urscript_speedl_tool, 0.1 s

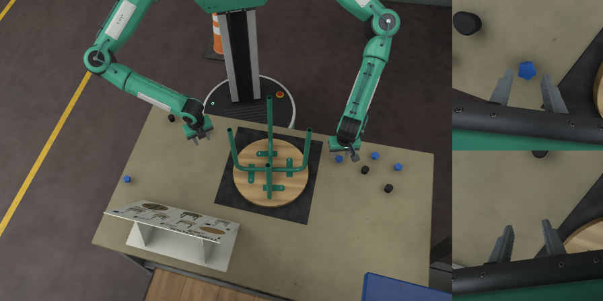R -256 1313 787, 0 100 0, 91 0 41, 42. L 299 1376 714, -1 100 1, -100 -1 -2, 42. Base. Camera 1431, -10 87 48, 99 12 0

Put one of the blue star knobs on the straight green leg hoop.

speedl(in_tool([0.000, 0.000, 0.000, 0.00, 0.00, 0.00]), a=5) # right
rq_move(159) # right
speedl(in_tool([0.003, 0.001, 0.068, 0.00, 0.00, 0.00]), a=5) # left
rq_move(159) # left
set_base([0.000, 0.000, 0.00])
